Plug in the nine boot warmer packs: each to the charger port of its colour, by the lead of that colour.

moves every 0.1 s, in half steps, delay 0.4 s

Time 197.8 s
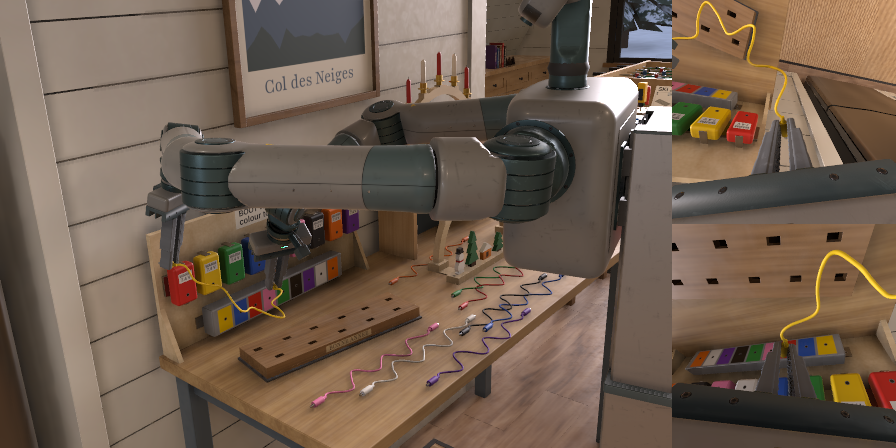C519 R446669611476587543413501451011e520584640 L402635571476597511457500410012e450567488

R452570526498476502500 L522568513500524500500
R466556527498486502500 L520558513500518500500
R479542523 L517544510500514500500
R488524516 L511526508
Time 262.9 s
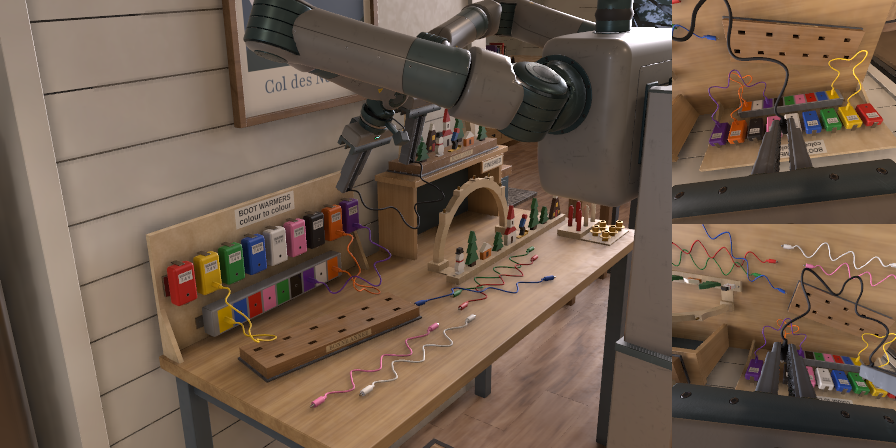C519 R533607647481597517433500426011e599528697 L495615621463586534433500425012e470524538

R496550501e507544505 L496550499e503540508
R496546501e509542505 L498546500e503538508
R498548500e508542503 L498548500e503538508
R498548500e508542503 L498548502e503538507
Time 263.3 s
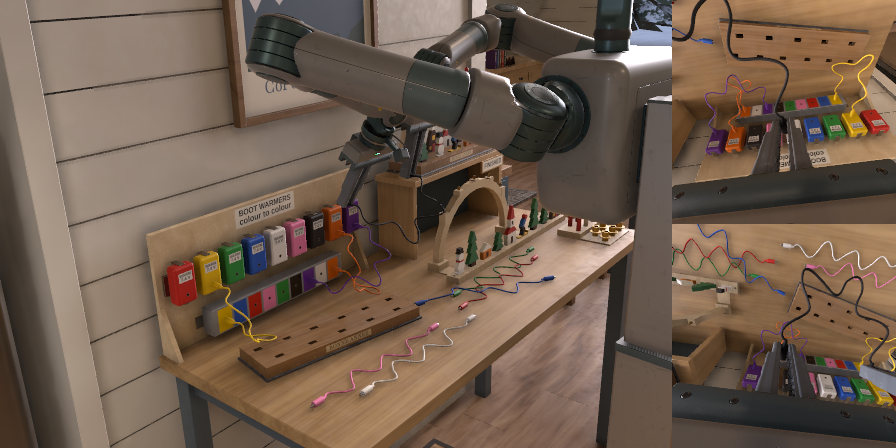C519 R533616646481597517433500426011e599537697 L495623621463586534433500425012e470532538

R498552500e508546503 L496552499e503542508
R496548499e508544503 L496550499e503540507
R496550499e508544503 L496552499e503542507
R496552499e508546503 L496552501e503544507
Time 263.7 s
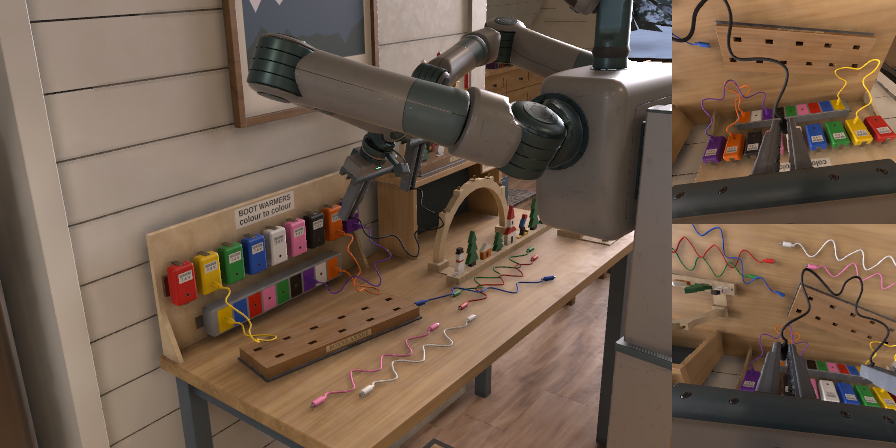C519 R533624647481597517433500426011e599545697 L495631621463586534433500425012e470540538

R498554500e508548503 L498554502e503546508
R498556502e507550505 L498556500e503546508
R498552502e507548505 L498554500e503544508
R496552501e507546505 L496552499e503542507
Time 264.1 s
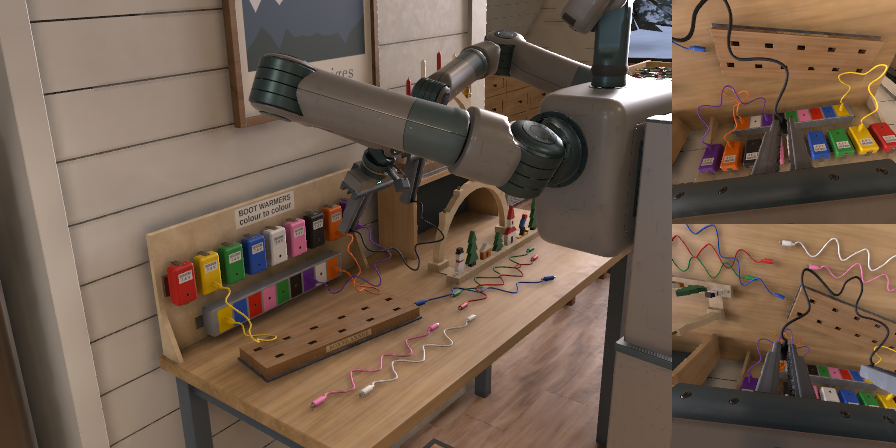C519 R533632647481597517433500426011e599553697 L495639621463586534433500425012e470548538

R496550499e508544503 L496550499e503542507
R496552499e508546503 L496552499e503542507
R496548499e508544503 L496548499e503540505
R498540500e510538503 L498540500e506534503
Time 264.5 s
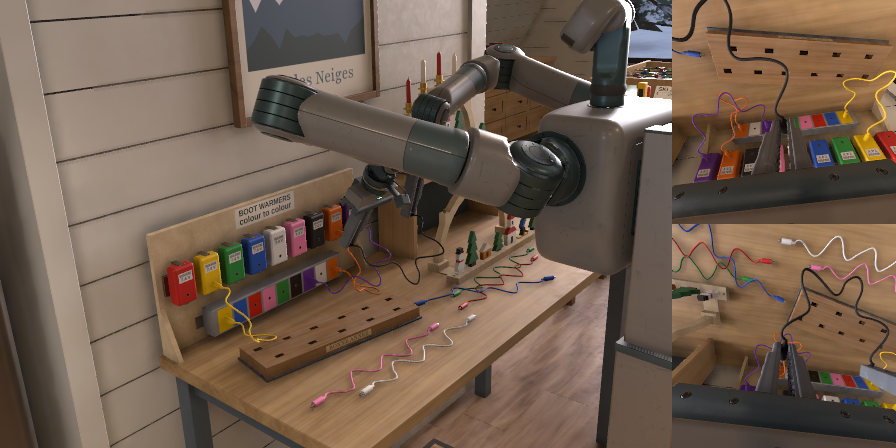C519 R533641647481597517433500426011e600562697 L495648621463586534433500425012e470557538

R498528500e510526503 L498528502e506524503
R498516500
hold
L496506499
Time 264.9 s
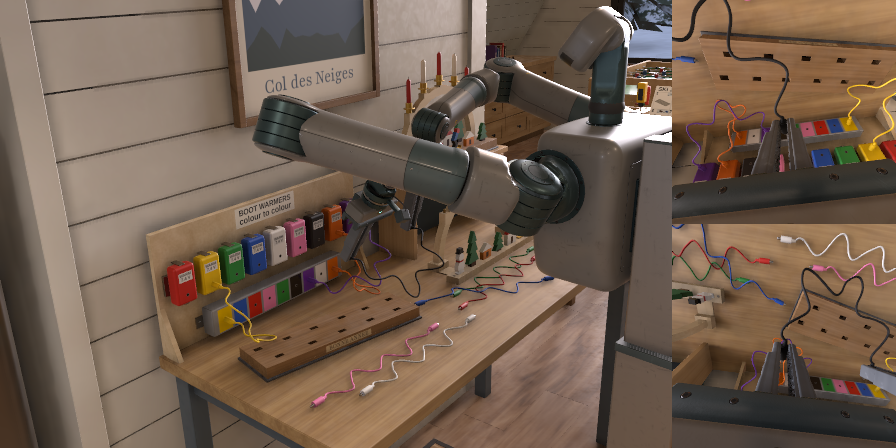C519 R533649647481597517433500426011e600570697 L495656621463586534433500425012e470565538

hold
hold
hold
hold
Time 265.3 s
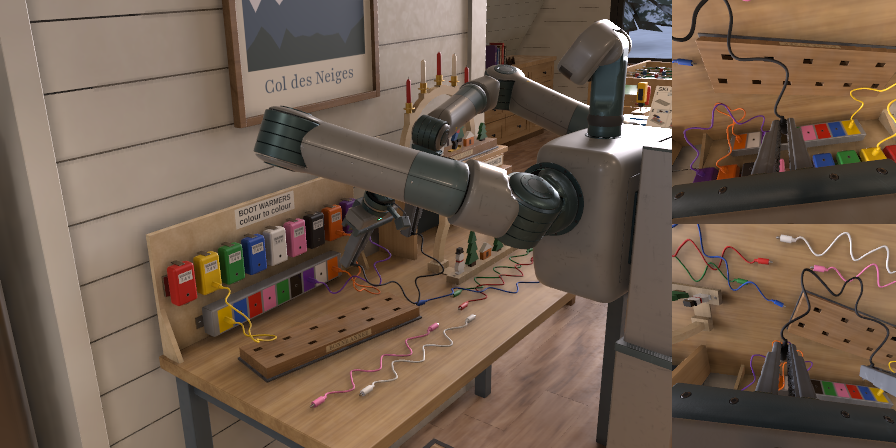C519 R533651647481597517433500426011e600571697 L495658621463586534433500426012e471567537

R492490517 L486502510
R483476538 L473502522
R473458565 L456504540
R462450583 L444510553
R452448598 L440524566e501506538
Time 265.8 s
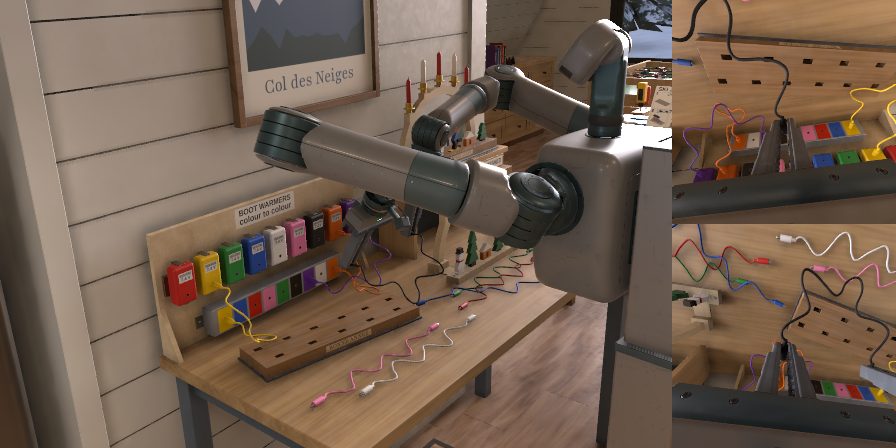C519 R533651647481597517433500426011e600571697 L495658621463586534433500425012e471567537

R441454605 L439538572e496528546
R434458610 L445548573e492546553
R430466611 L451554572e494552558
R427484601 L458564567500502500500
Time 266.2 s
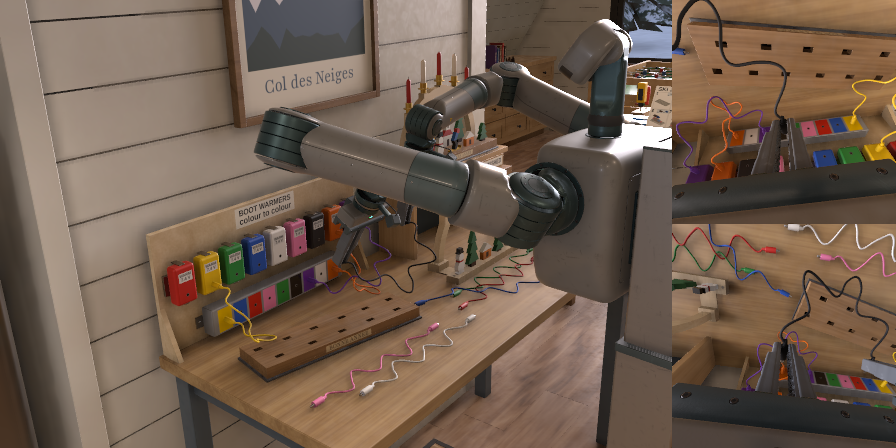C519 R529643658481597517433500426011e605569700 L488659628463587533433500425012e470568540

R428510581 L461574561
R437540546 L460584557
R450564511 L455588550
R463572487 L456584542
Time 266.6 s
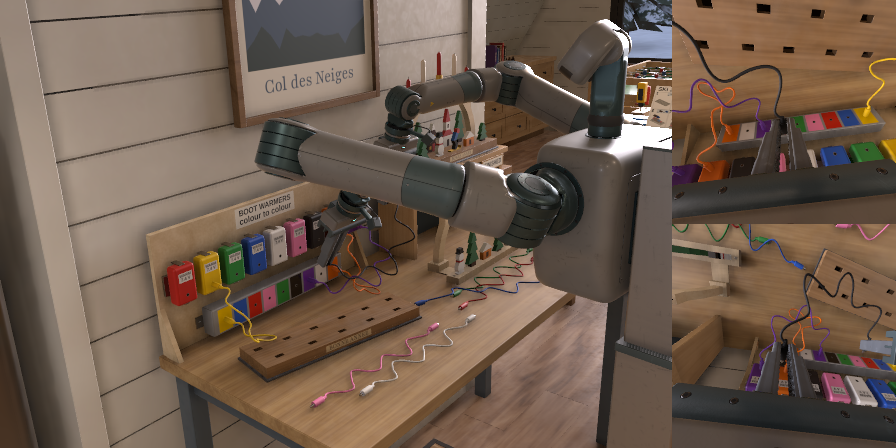C519 R518636676482597516433500426011e605570700 L479666640463587533433500425012e469576549

R473566480 L461572535
R481552479 L470554526
R486538484 L479540517
L488524510
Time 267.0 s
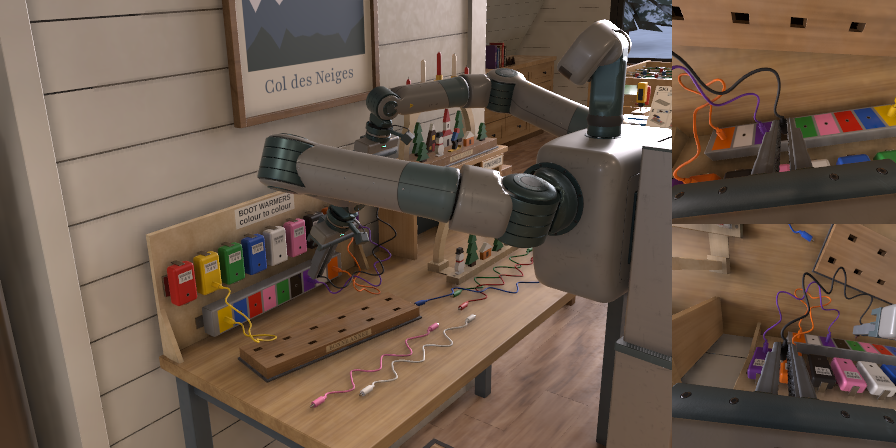C519 R508642684481597517433500426011e599577698 L472680650463587533433500426012e469586557

hold
hold
hold
hold
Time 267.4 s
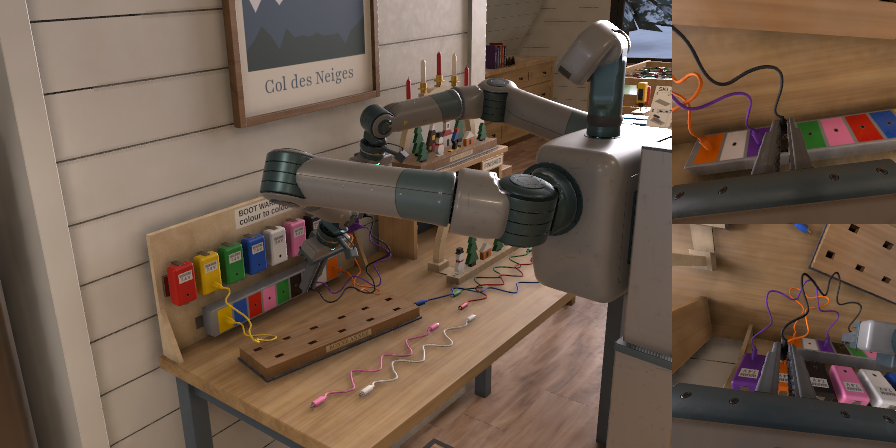C519 R505650681481597517433500426011e596580697 L467689654463587533433500426012e469591561

R498504500
L498502498
R498506500 L500502498
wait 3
L495502505
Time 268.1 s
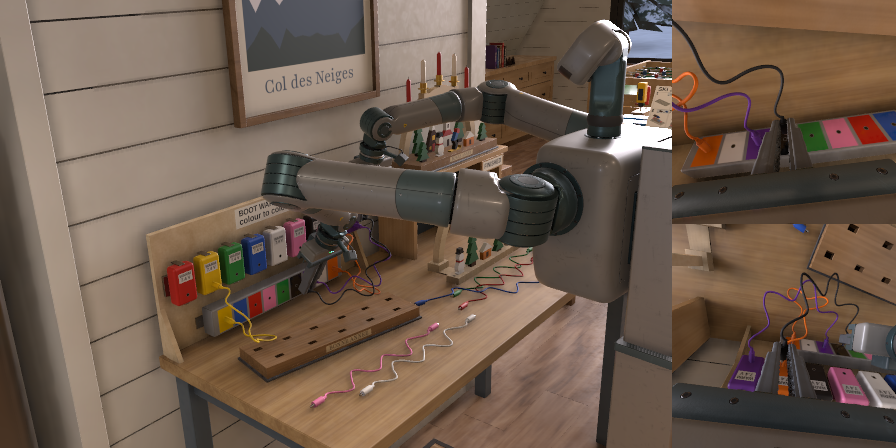C519 R505651680481597517433500426011e596581697 L467689655463587533433500426012e469591561

L492502513
L488502516
L486502516
L482502516e506494517
L477502517e507494521
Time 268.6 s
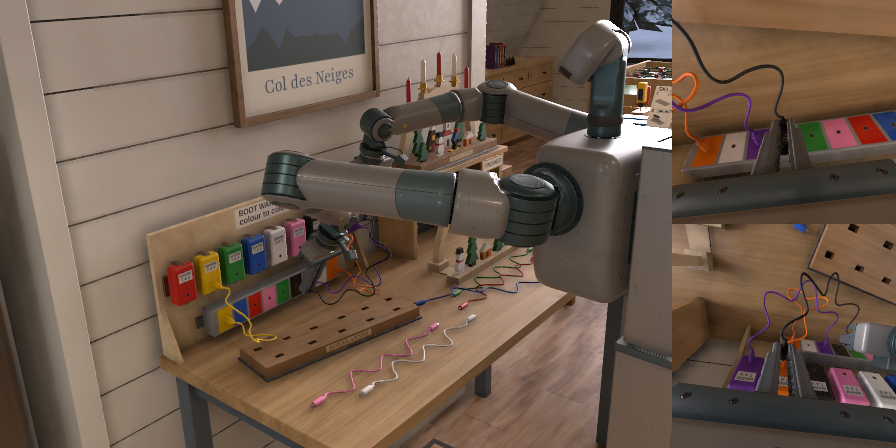C519 R505651680481597517433500426011e596581697 L467689655463587533433500426012e469591562

L475502519e507496521
L470504524e506498517
L475504521
hold
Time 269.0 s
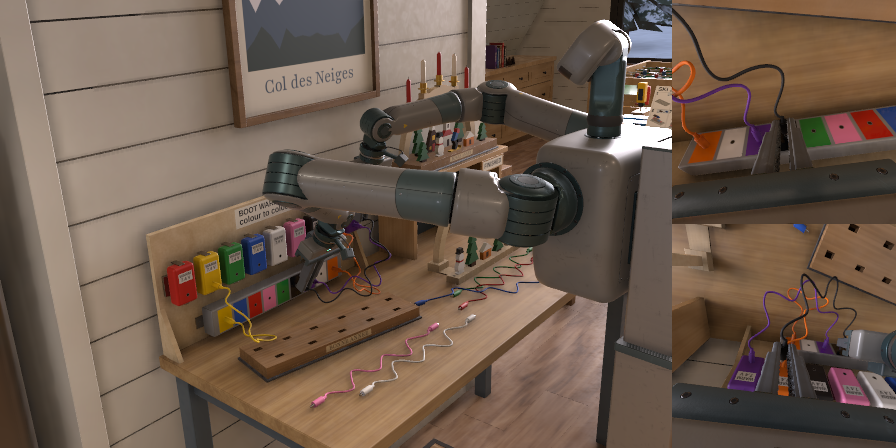C519 R505651680481597517433500426011e596581697 L465689658463587533433500426012e470591564

L489504507
L498504498
L500504498
L500504498
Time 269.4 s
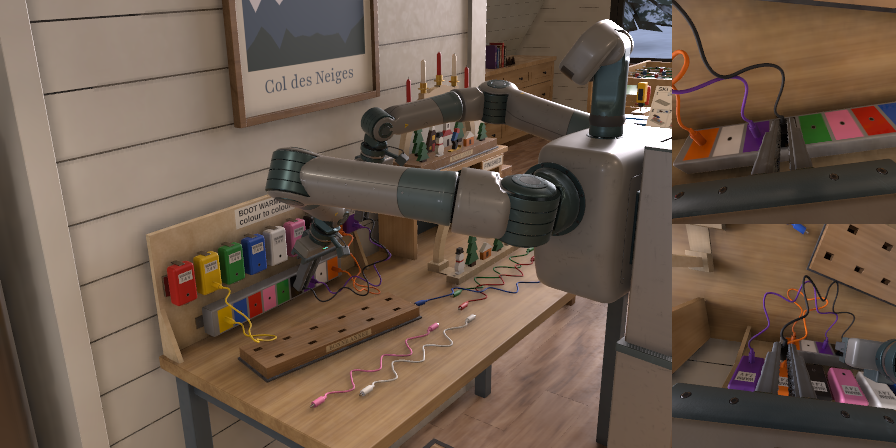C519 R505651680481597517433500426011e596581696 L463689659464588532433500426012e470591565

hold
hold
hold
hold
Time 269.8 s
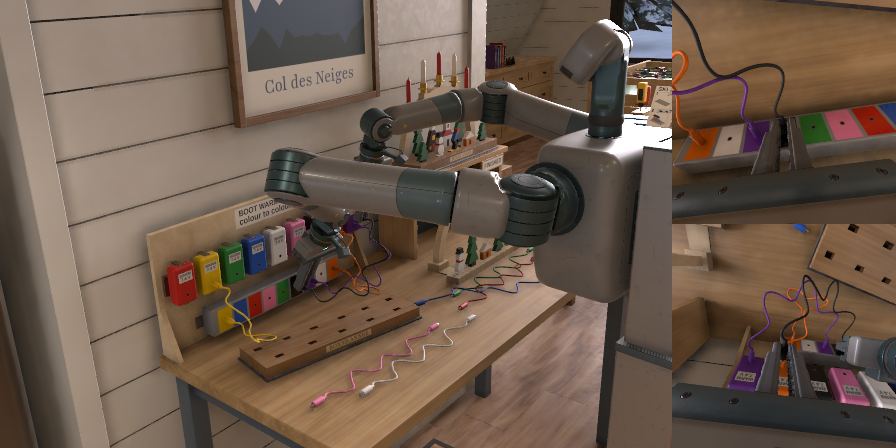C519 R504652681481597517433500426011e596581697 L463689659463587533433500426012e470591564

hold
L500504500500498500515
hold
hold
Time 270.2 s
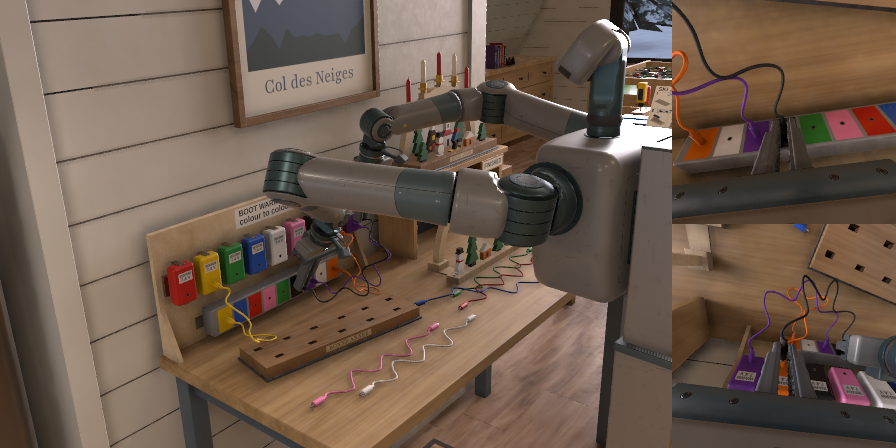C519 R505651681481597517433500426011e596581697 L463689659463587533433500426012e470591564

L498502498
R496504497 L499498496
R489508492 L505482491
R482514485 L517460482
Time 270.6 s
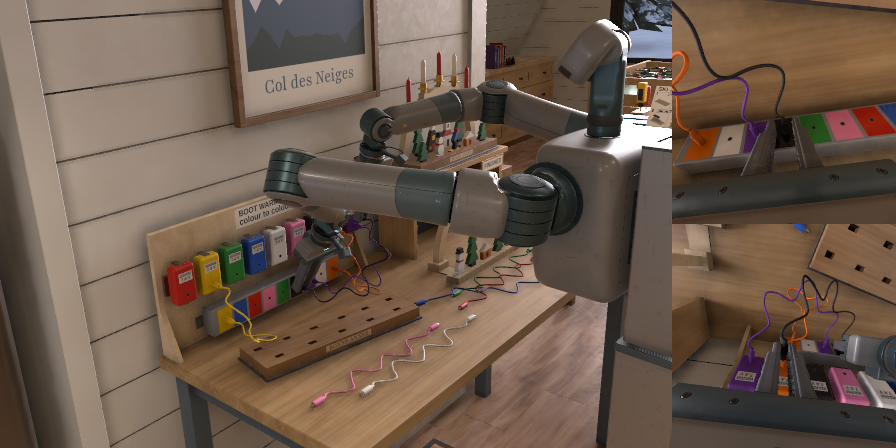C519 R505651681481597517433500426011e596581697 L463689659463587533433500425027e470591565

R469520477 L529430470
R460526470 L535410454e500434458
R448532464 L530402433e497426433
R443538462 L520406414e498428415
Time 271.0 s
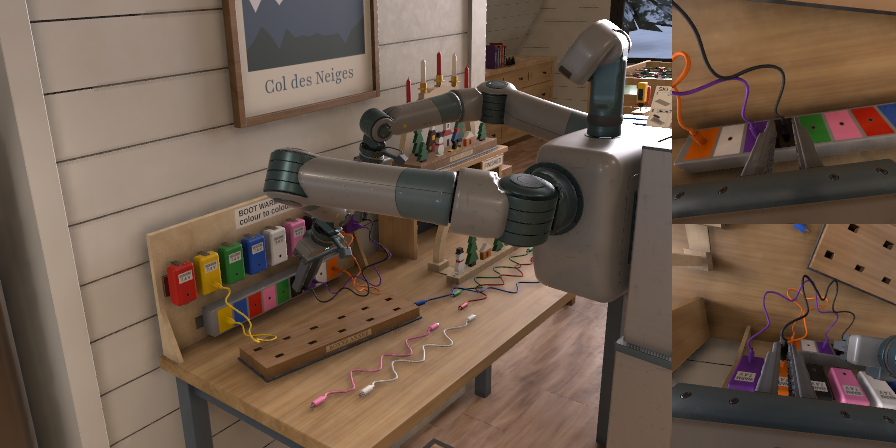C519 R504652680481597517433500426011e595581696 L464687658463587533434500425027e470589563

R439538463 L508418400
R437536471 L500428397
R445534488 L495440406
R454534508 L495452423
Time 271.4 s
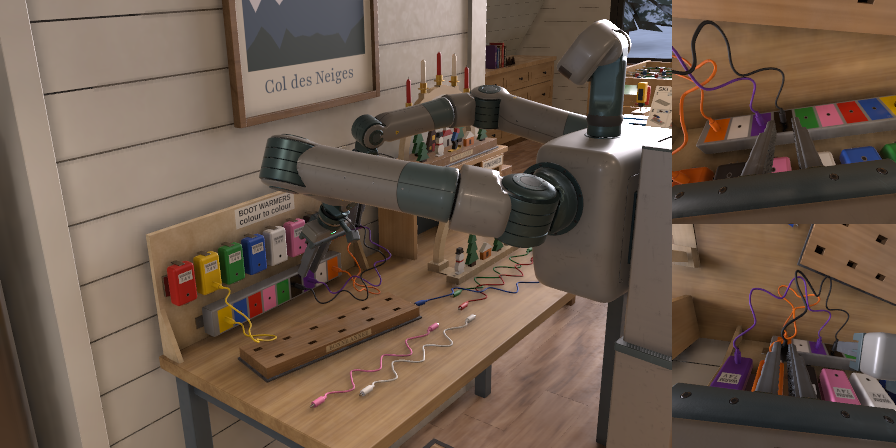C519 R497656675481597517433500426011e587585690 L470672650463587533433500425027e469578552

R465528517 L494466443
R475524519 L496478459
R484516512 L495488475
hold
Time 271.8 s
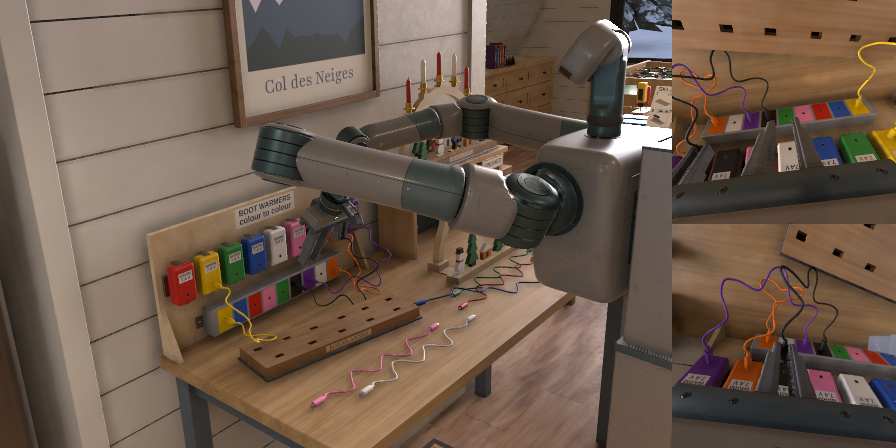C519 R487662671482597517433501426011e579590683 L470659633463586533433500425027e469573534

hold
hold
hold
R492502503
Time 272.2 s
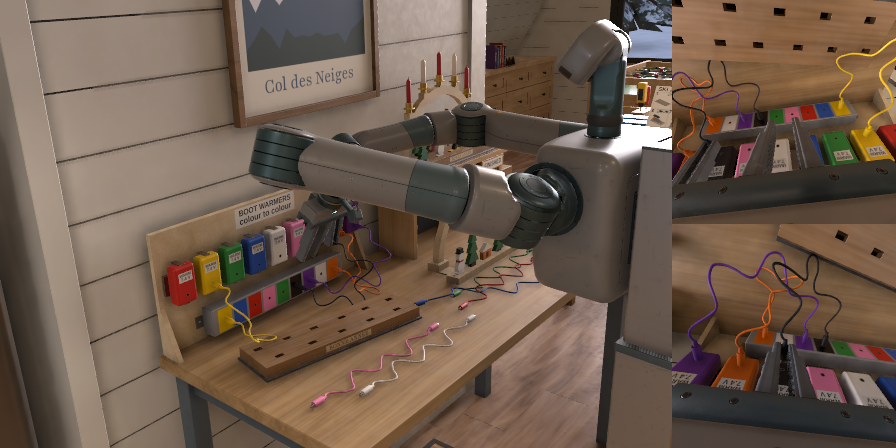C519 R484665673481597517433500426011e577592681 L470655627463587533433500425027e469572527

R483500504
R481500507
R480502511
R480502515
R477504519
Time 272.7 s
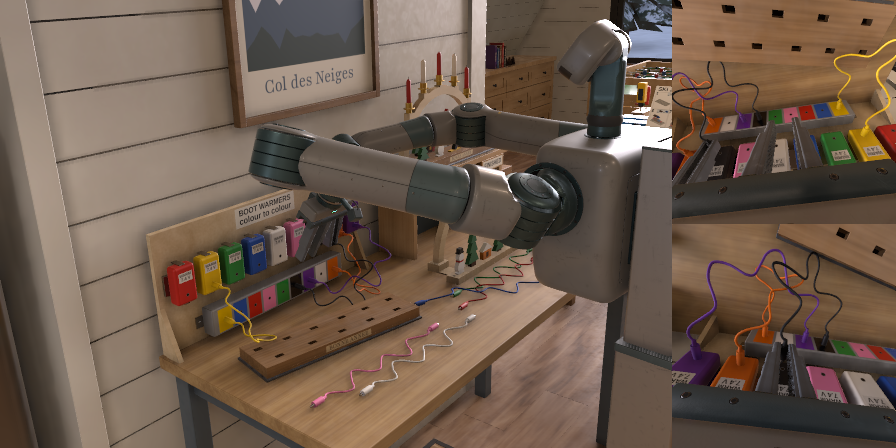C519 R483665674481597517433500426011e577592680 L470654626463587533434500425027e469572527

R473504520
R473504522
R475504521
R480504515
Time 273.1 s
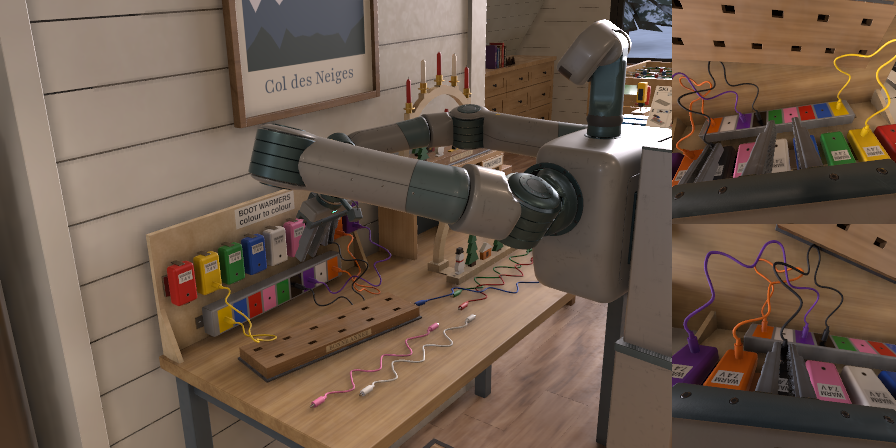C519 R480665676481597517433500426011e575593678 L470655626463587533434500425027e469572527

R489504509
R498504502
R500504500
R500504498501500504500
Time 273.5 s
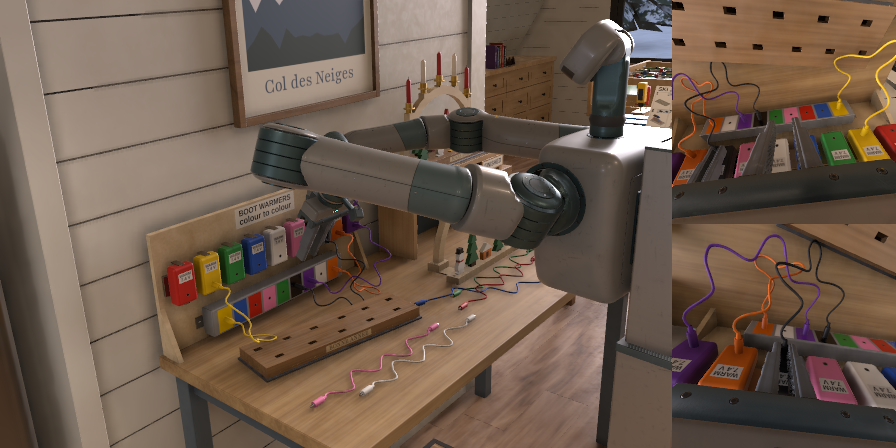C519 R479664677483597516433500426011e572595674 L471654626462587533433500425027e469572527

R498504500
hold
hold
hold
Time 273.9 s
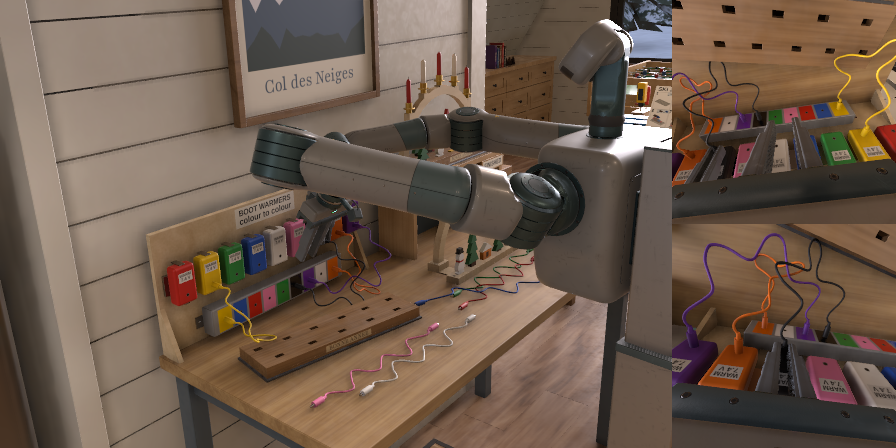C519 R479665677482597517433500426011e574594677 L470655627463587533434500425027e469572527

R496504499500500500515
hold
hold
hold
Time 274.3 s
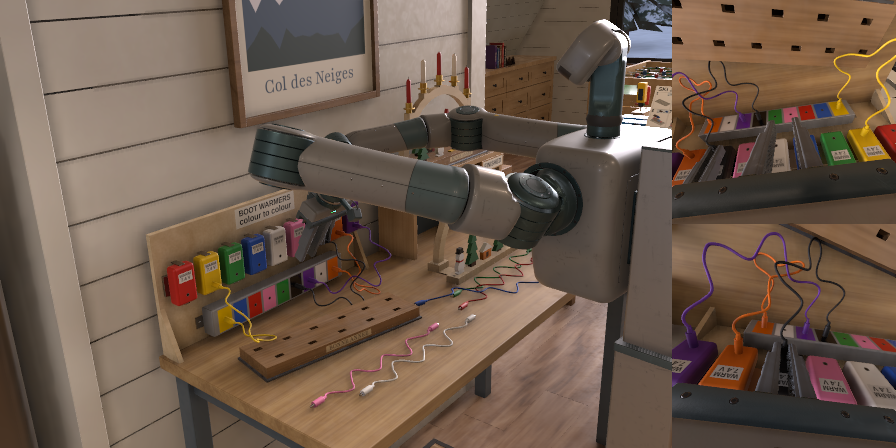C519 R479665677481597517433500426011e575594678 L470654626463587533434500425027e469572527

R502492498500502500500 L498502498500496500500
R507472493500508500500 L497496493498490498500
R518454490502516502500 L499492492499484496500
R528448490504528503500 L501488492497480495500
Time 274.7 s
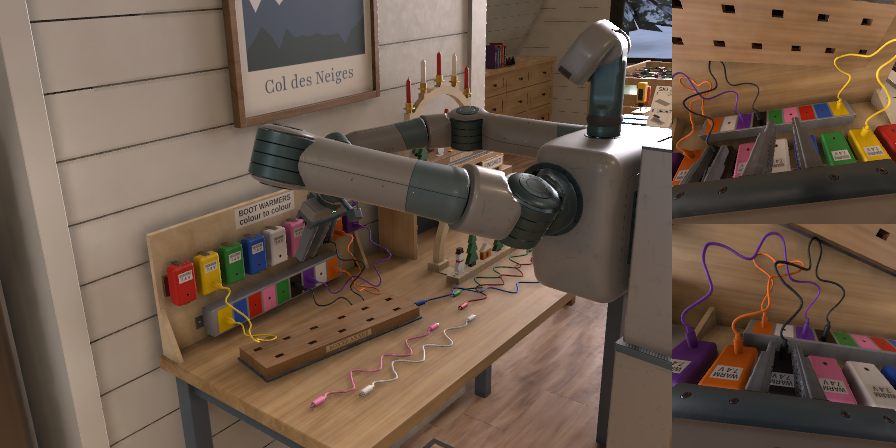C519 R479665677481597517433500426026e574594677 L470655626463587533434500425027e469572527

R546456490506538503500 L505492493497478495500
R562470491506544503500 L510496497497478495500
R584486494506546503500e543452538 L516502500497480495500
R602502496506548503500e554456548 L522506505497480495500e508478544
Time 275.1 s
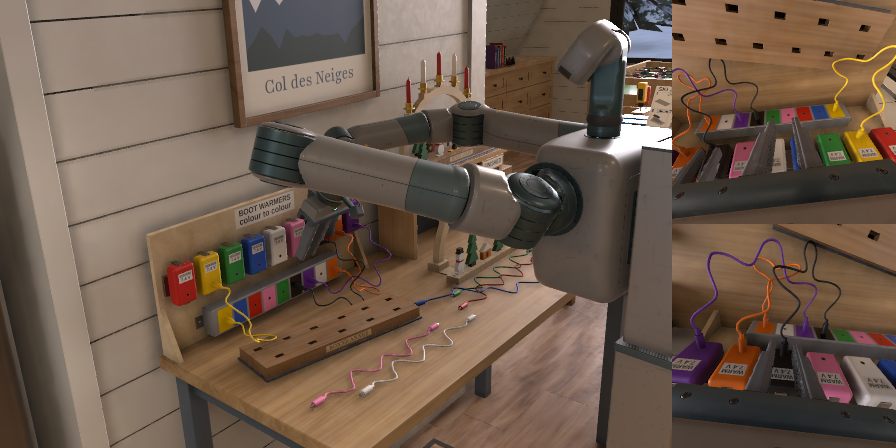C519 R482658676481596520427500432026e576589679 L470653625462588529440500420027e469570528

R620516497504548501500 L527510508497478495500e509478552
R630524498504546501500 L531514510497478495500e510480558
R635530499504546501500 L535516513497478493500
R637532501504546499500 L536516515499478494500
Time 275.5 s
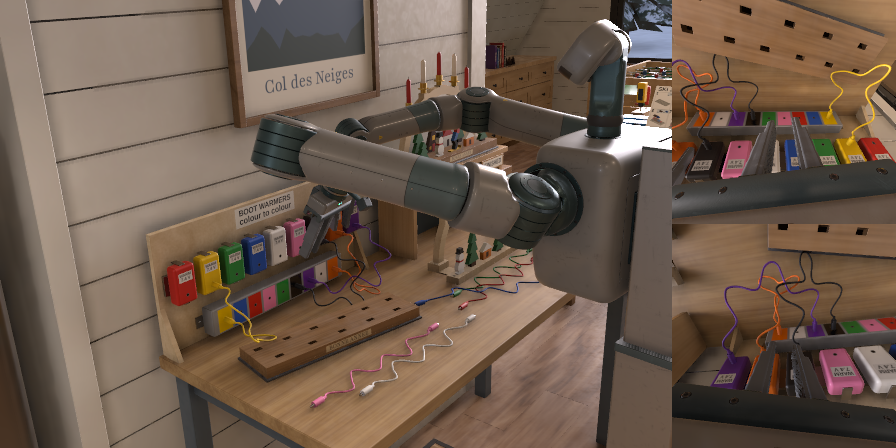C519 R495654674485595528412500453026e583581685 L473652625461589523450500413027e470568534

R639534503502546498500 L538516515499476494500
R639534505502546498500 L540518516499476496500
R640532508502546498500 L542518518499476496500
R640530508505548497500 L546518521499476496500
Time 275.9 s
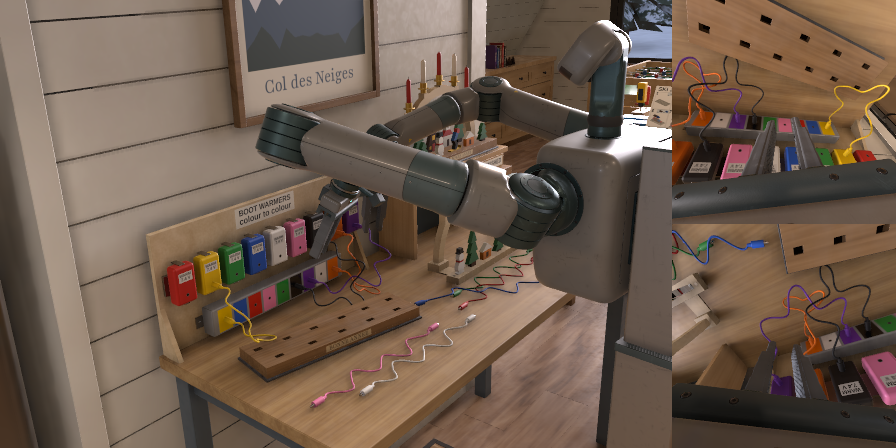C519 R518658674492594534402499479026e593577693 L479654627461591516462500408027e471566543

R640530508505548497500e561496537 L548518521499476496500
R636530507505550497500e562494535 L552518521499476496500
R636528509503550496500 L557520522501474494500
R638528511503550496500 L563522523501474494500e531494581
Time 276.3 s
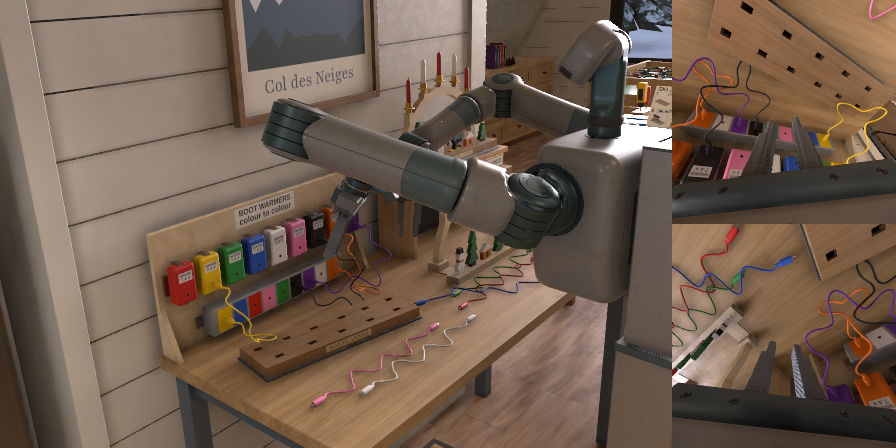C519 R542663676501593537400499506026e604577701 L487656630461592510476500403027e473566554

R640528510503548496500 L567524526499474494500
R640530510503548494500 L575524529499474496500
R638530507503548494500 L583528530501472494500
R639532505503546494500 L591532529501472494500
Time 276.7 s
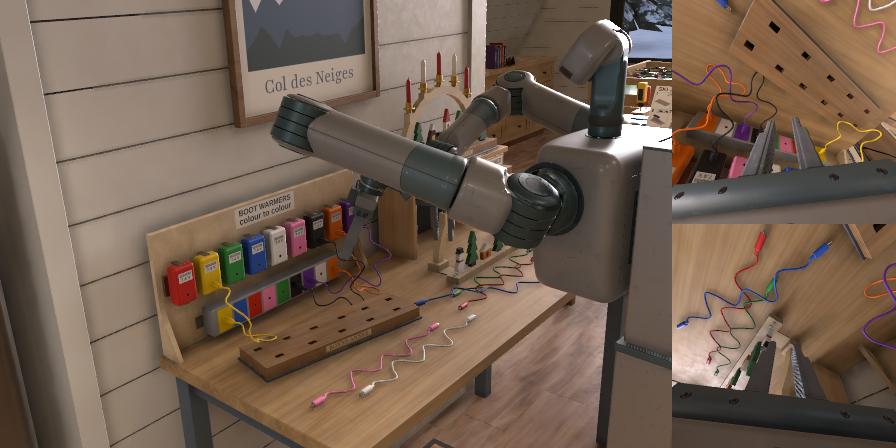C519 R566667677512592537406499535026e614577707 L497659634463593504491500400027e477566566

R637534503503546494500e592520533 L595536530501472494500
R637536503505546495500e595522530 L601538530501472494500
R635540503505546495500e601528528 L604546533501470494500
R631544502505546493500e601536526 L606554533501466492500
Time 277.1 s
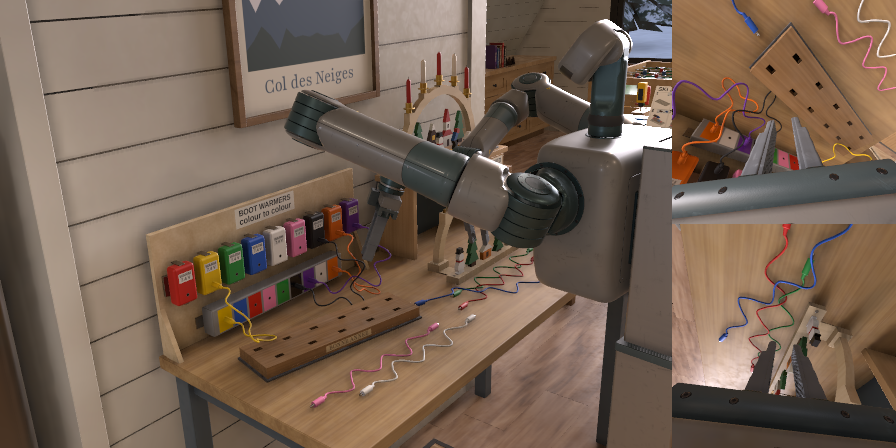C519 R590672679524591534419499559026e627581713 L511663639465594498507500400027e483567581

R617548502503544492500e594540519 L597568530503464492500
R597552502503542490500 L581578526503464490500
R569552500503536492500 L556586516503466492500
R540550500503528492500 L533586509503472492500e523556540
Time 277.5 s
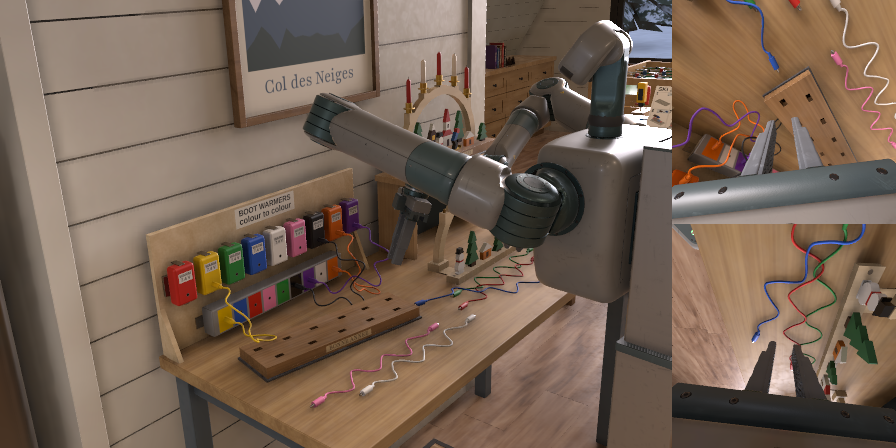C519 R614678680535590528438499579026e642586718 L529670645469595492525500403027e492572597

R518542499503518494500 L516576504503482494500
R504532499 L504558503503490496500
R498522500 L500538502502496498500
L498522500
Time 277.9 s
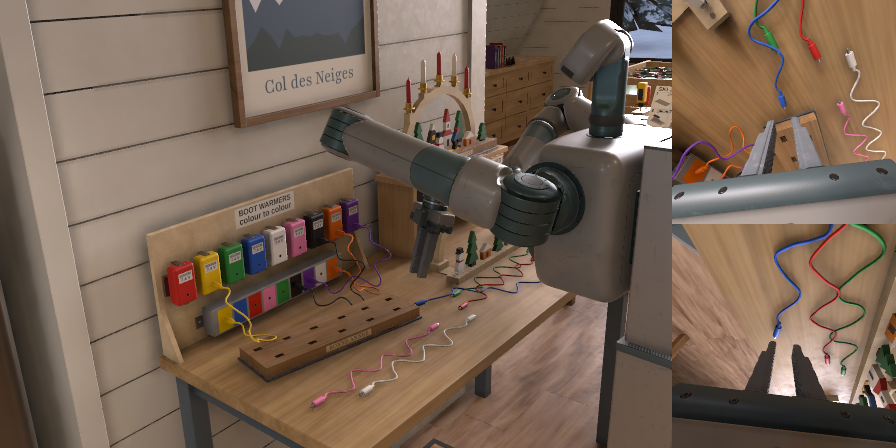C519 R628687680544587521457500591026e651593720 L541683648476596487545499410027e497582607

hold
hold
hold
hold
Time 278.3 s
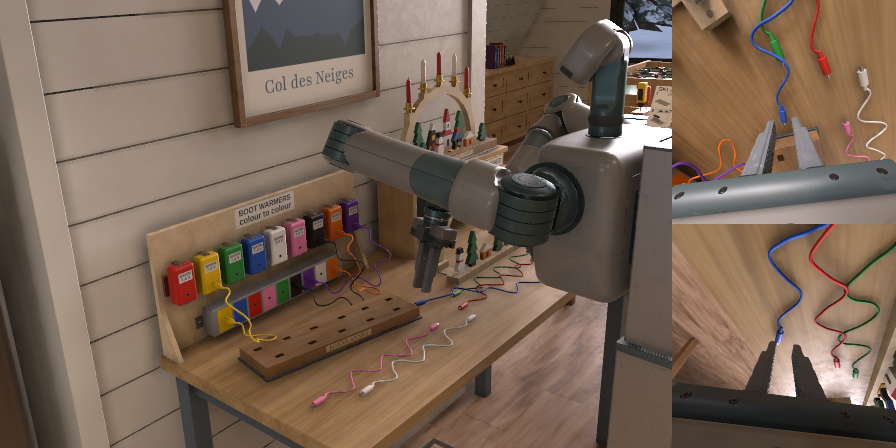C519 R629691680546587520461500592026e650597720 L541691649477597487549500413027e498587609

hold
R498500500
hold
R496500501
R496500501
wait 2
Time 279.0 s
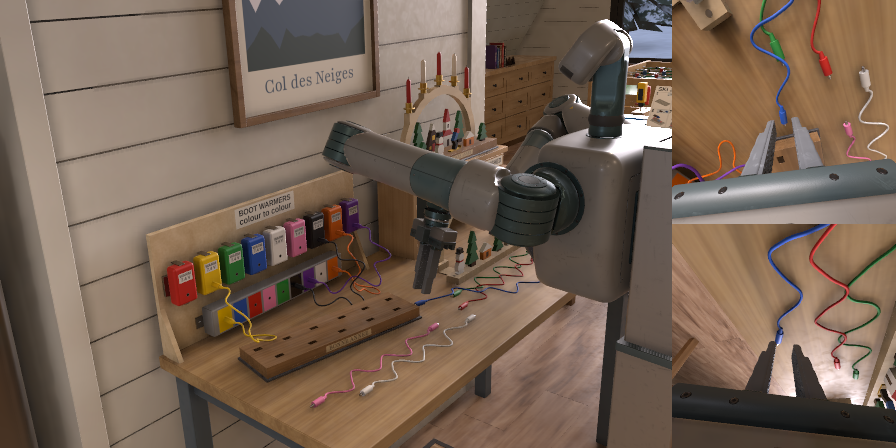C519 R629691680546587520461500592026e650597720 L541691649477597487548500413027e497588609

hold
R507518493500506500500 L496518499500498500500
R516534488498512500500 L496534499
R518546488498512500500 L496546499
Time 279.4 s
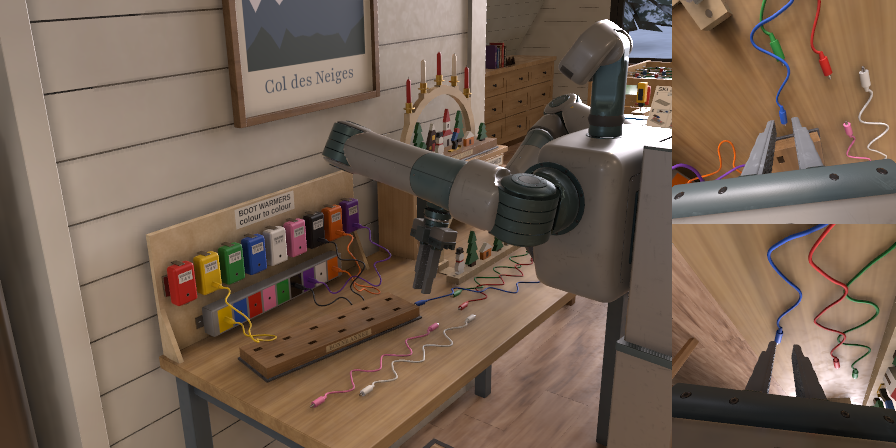C519 R629690680546587520461500592026e650596720 L541691649477597487548500413027e497588609

R511546491500510500500 L498546500
R505538495 L498540500
R501528496500502500500 L496530499
R498518500 L496520499
hold
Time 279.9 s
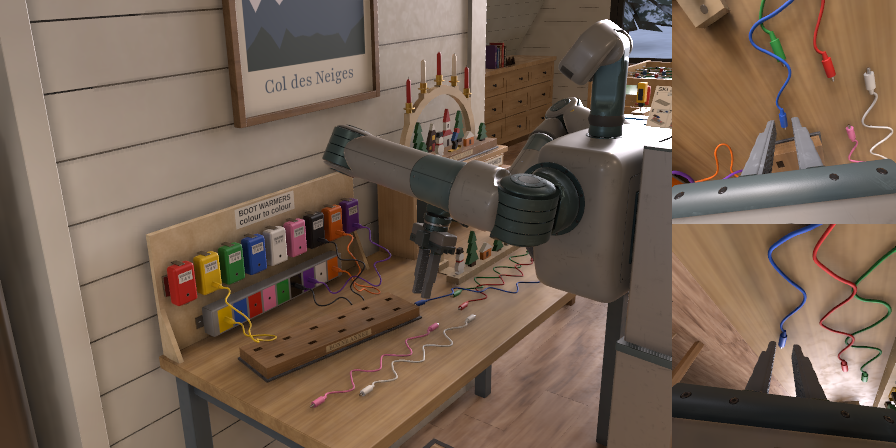C519 R632696679547587517466500594026e652601721 L541696649477597487549500413027e498592610

hold
R498504500500500500474 L498504500500498500474
hold
hold
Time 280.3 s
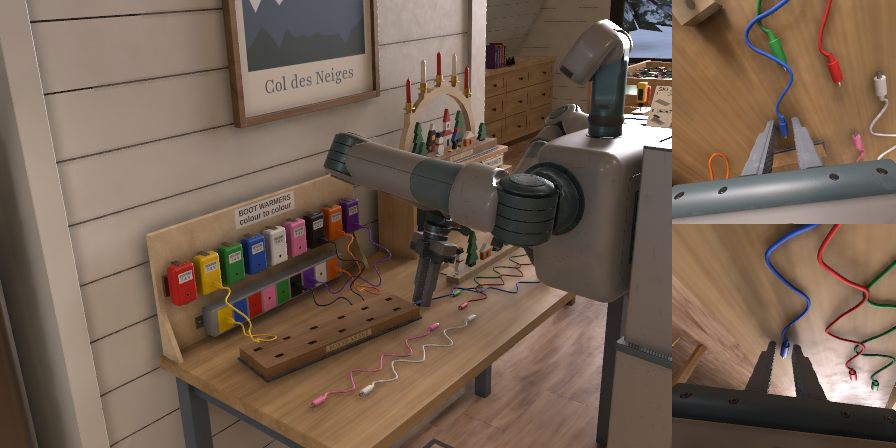C519 R632700678547587516468500595026e652604721 L541701649477597487549500413027e498594610

hold
hold
hold
R498492502 L498482502500502500500
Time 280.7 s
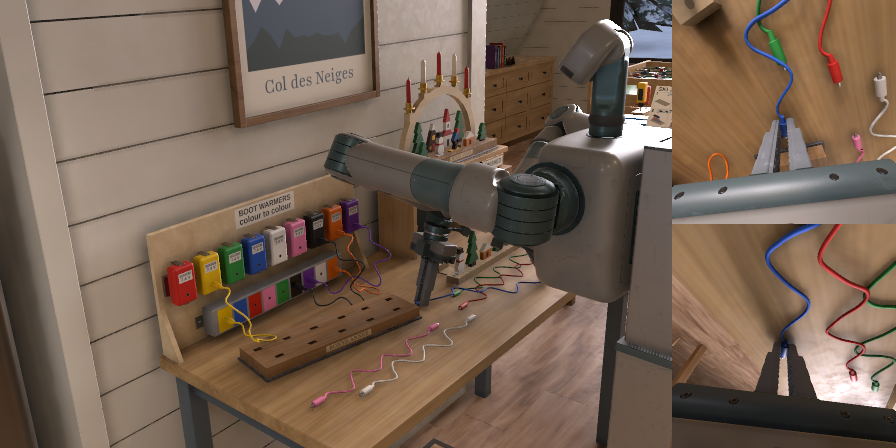C519 R632700678547587516468500595011e652604720 L541701648477597487550500413011e498594610

R496478501500498500500e514474502 L496454501500504500500e508482503
R496458501500496500500e514460500 L494418499500510500500e501432490
R492444501500492500500 L491396493500518498500e497412479
R483434504500488498500 L482380487500528498500e493396467
R473432508500480498500 L473376480498534500500
R453432516500472498500 L454380469498540500500
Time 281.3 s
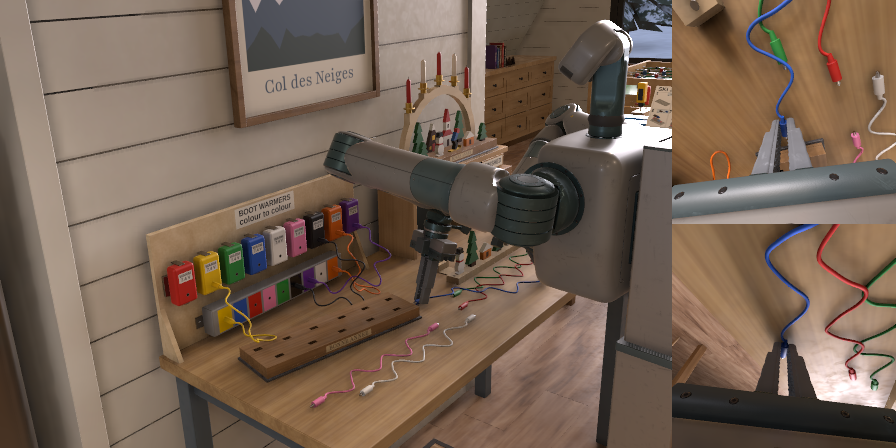C519 R632698678547587516467500594011e652601721 L541696649477596487549500413011e497590609

R437436517500464498500 L437392457498542500500
R419446515500458500500 L428410449498542500500
R408456505500454500500 L427428447500542500500
R398468496500452500500e422462479 L432446450500542500500e460460410
